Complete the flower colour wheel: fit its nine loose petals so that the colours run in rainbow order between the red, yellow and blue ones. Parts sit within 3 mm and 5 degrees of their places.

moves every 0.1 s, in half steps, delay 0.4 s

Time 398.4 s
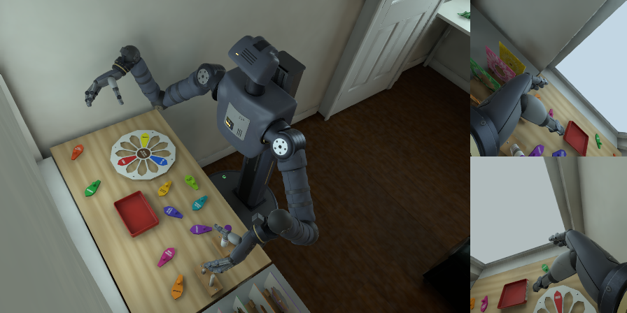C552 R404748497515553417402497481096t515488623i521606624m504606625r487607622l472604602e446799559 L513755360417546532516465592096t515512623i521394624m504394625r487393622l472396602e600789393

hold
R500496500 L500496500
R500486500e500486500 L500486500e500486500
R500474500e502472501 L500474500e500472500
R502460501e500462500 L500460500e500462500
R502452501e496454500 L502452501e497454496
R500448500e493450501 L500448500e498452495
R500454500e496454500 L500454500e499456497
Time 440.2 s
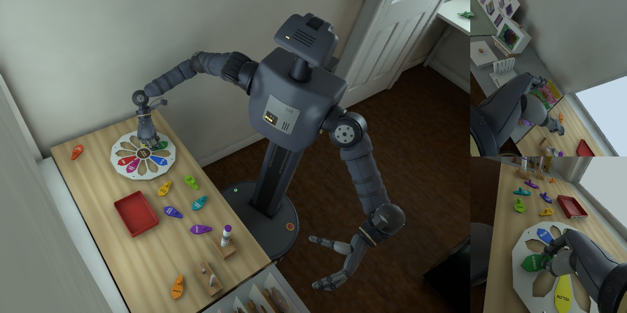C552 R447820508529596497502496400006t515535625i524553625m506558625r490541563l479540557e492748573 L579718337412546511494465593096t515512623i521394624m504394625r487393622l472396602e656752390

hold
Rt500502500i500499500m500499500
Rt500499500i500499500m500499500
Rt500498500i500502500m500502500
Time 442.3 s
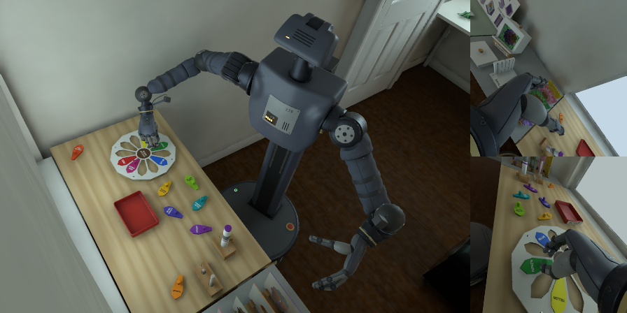C552 R448814508524597493502492400023t515528625i524565626m506565626r490540566l478539559e495747575 L579718337412546511494465593096t515512623i521394624m504394625r487393622l472396602e656752390

R575492432498498524500i500502500m500502500
R576498430498498524500i500501500
R576502428498498524500
R576506428498498524500
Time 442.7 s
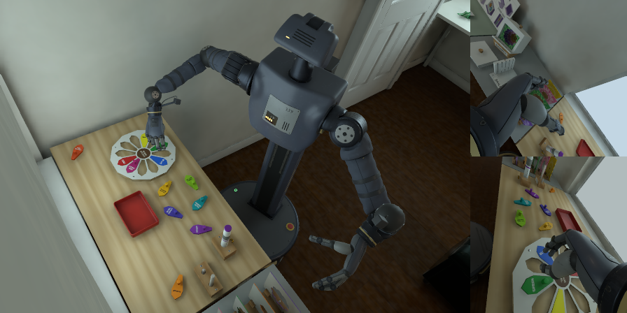C552 R457808499513599493504492400023t515527625i524566626m506566626r490540566l478539559e500744579 L579718337412546511494465593096t515512623i521394624m504394625r487393622l472396602e656752390

R574512429498498524500e550560473
R573518431497498526500e568574460
R568522435496498523500e578572454
R559522443498498520500e575560455
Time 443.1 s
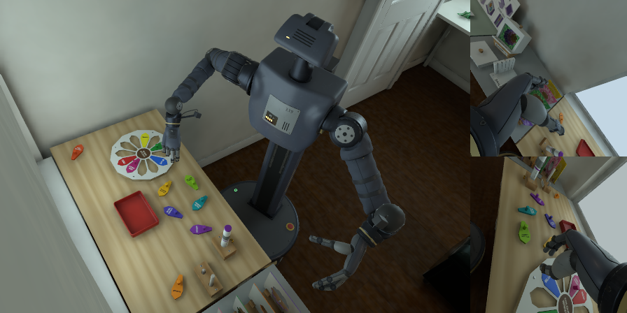C552 R473808483495600492507493400025t515527625i524567626m506568626r490540566l478539559e506747580 L579718337412546511494465593096t515512623i521394624m504394625r487393622l472396602e656752390

R545520456498498515500e563542461
R530516471499498511500
R517510486499498506500
R507504495
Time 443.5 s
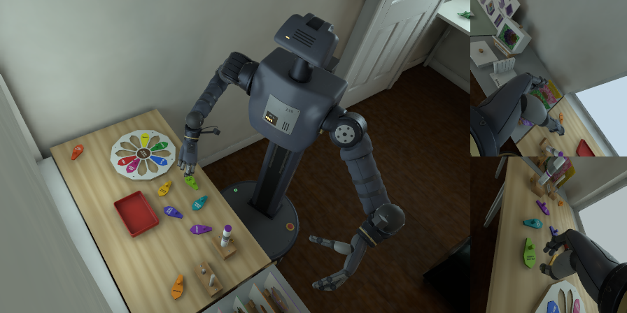C552 R487812469479597490509492401025t515527625i524567626m506568626r490540566l478539559e520761572 L579718337412546511494465593096t515512623i521394624m504394625r487393622l472396602e656752390

hold
hold
R499510502
R498520503
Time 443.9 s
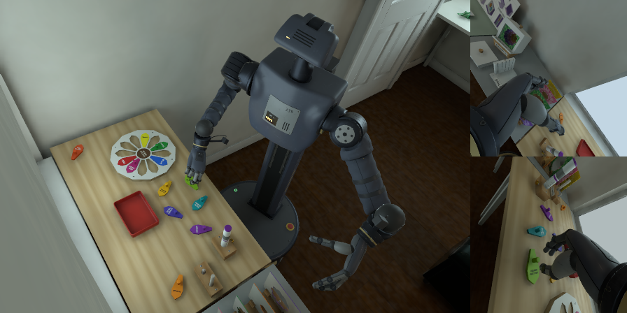C552 R493815463472595489511492401025t515527625i524567626m506568626r490540566l478539559e529767566 L579718337412546511494465593096t515512623i521394624m504394625r487393622l472396602e656752390

R498530503500502500500
R499532502
R500526500
R500518500
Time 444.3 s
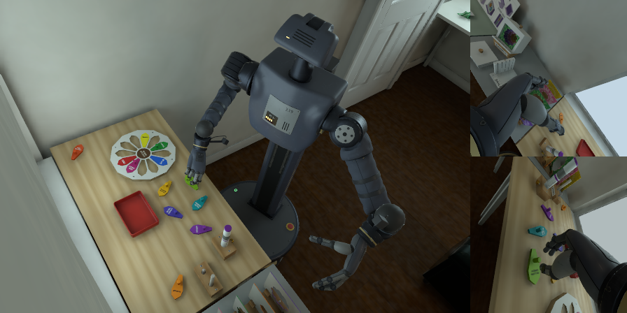C552 R493816463472595489511492401025t515527625i524567626m506568626r490540566l478539559e530767566 L579718337412546511494465593096t515512623i521394624m504394625r487393622l472396602e656752390

hold
hold
R500500500
Rt500506500i500494500m500495500
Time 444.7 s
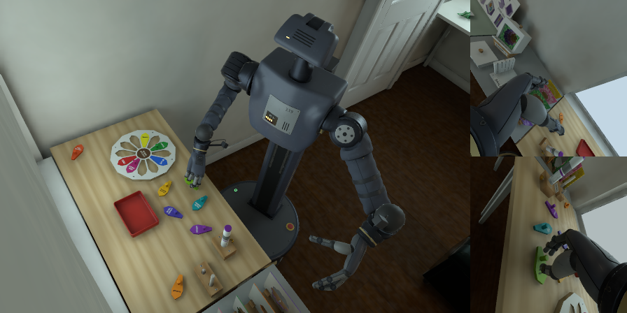C552 R493822463472595490510492401025t515527625i524567626m506568626r490540566l478539559e530768565 L579718337412546511494465593096t515512623i521394624m504394625r487393622l472396602e656752390

hold
Rt500506500i500494500m500494500
Rt500506500i500494500m500494500
Rt500505500i500494500m500494500
Rt500506500i500494500m500494500
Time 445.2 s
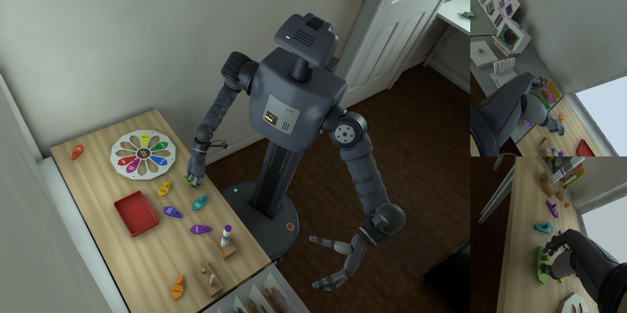C552 R493823463472595490510492401021t515529625i524564626m506565626r490540566l478539559e530768565 L579718337412546511494465593096t515512623i521394624m504394625r487393622l472396602e656752390

Rt500501499i500498499m500494499
Rm500497499
Rt500506498i499496499m500499499
Rr500500498l501500498
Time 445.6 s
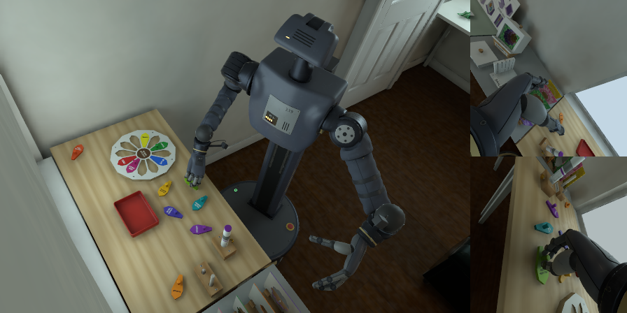C552 R493823463472595490510492401008t515535625i524558626m506558626r490540566l478539559e530768565 L579718337412546511494465593096t515512623i521394624m504394625r487393622l472396602e656752390

hold
Rt501506499
hold
Rm500498499r499501499l500500499
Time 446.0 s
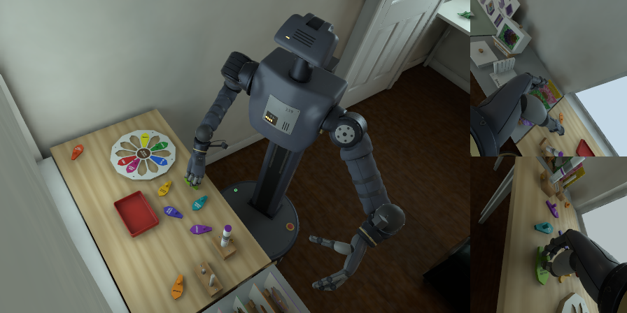C552 R493823463472595490510492401007t515535625i524557626m506556626r490540566l478539559e530768565 L579718337412546511494465593096t515512623i521394624m504394625r487393622l472396602e656752390

hold
R500498500
R500492500
R497484501
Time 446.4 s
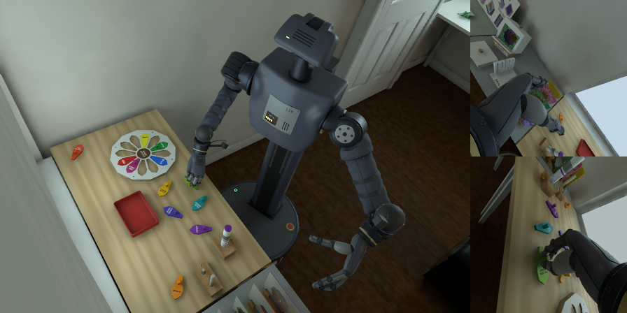C552 R493823463472595489510492401006t515535625i524557626m506557626r491540564l479539557e530768565 L579718337412546511494465593096t515512623i521394624m504394625r487393622l472396602e656752390

R497474501
R493464508500504500500
R484460516502510501500
R471460527502518501500
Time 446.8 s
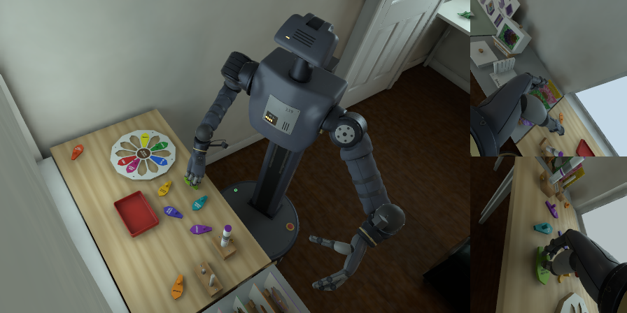C552 R493822463472595490510492401006t515535625i524557626m506557626r490541563l479540557e530768565 L579718337412546511494465593096t515512623i521394624m504394625r487393622l472396602e656752390

R458464538502526501500
R448472549502532501500e537494502
R443478553503536502500e540498497
R440482554503538502500e533500493
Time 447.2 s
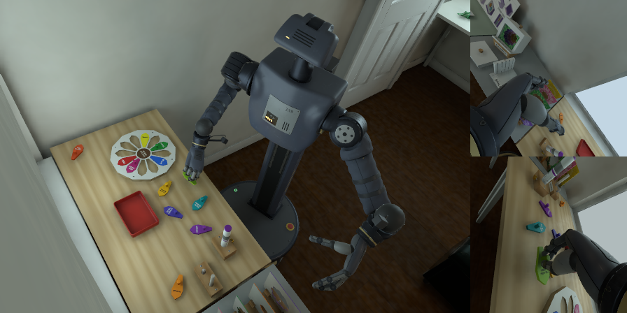C552 R490814466471595491505493400006t515535625i524557626m506557626r490541563l479540557e531767567 L579718337412546511494465593096t515512623i521394624m504394625r487393622l472396602e656752390

R439486556504538500500e528502490
R438490557504538500500e521506487
R439494556503538502500e504502497
R439496556503538502500e490502501
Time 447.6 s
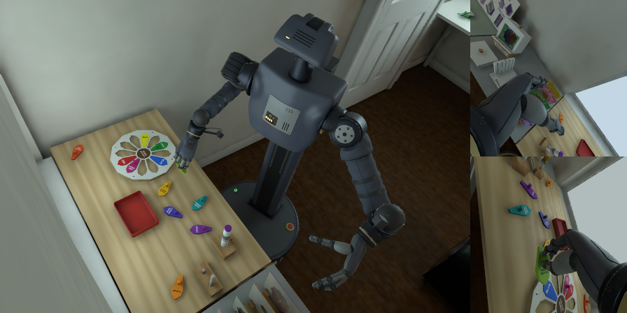C552 R479808477469595500481494402006t515535625i524557626m506557626r490541563l479540557e537765568 L579718337412546511494465593096t515512623i521394624m504394625r487393622l472396602e656752390

R438498557504538500500
R438500555504538500500
R438502555504536500500
R439508556504536500500
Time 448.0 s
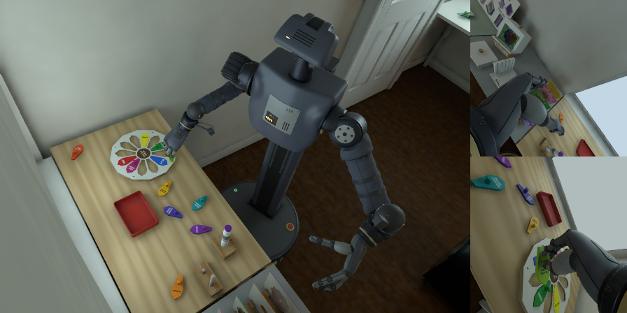C552 R466806489471595511454496411006t515535625i524557626m506557626r490541563l479540557e541765567 L579718337412545511494465593096t515512623i521394624m504394625r487393622l472396602e656752390

R440512554504536500500
R446518548503534499500e474510490
R455524539503528499500e472502501
R468530528502518501500
